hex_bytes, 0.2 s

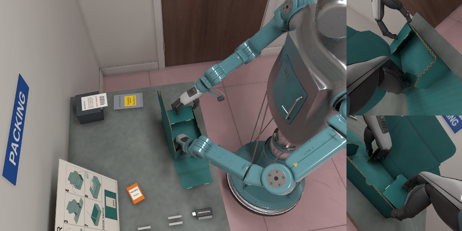R 34 1135 779, -12 99 6, -93 -10 -34, 65, tips 16 6 125, 22 86 126, 3 86 124. L 8 1183 591, -20 98 -9, 50 2 -87, 0, tips 16 -41 122, 18 -54 125, 4 -52 123. Base. Camera 1211, -2 84 55, 100 2 0

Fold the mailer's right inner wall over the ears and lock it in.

81680783B96476977158A80080080080080080080380780E800800800800800800FE9800800800800800800800800800800800800
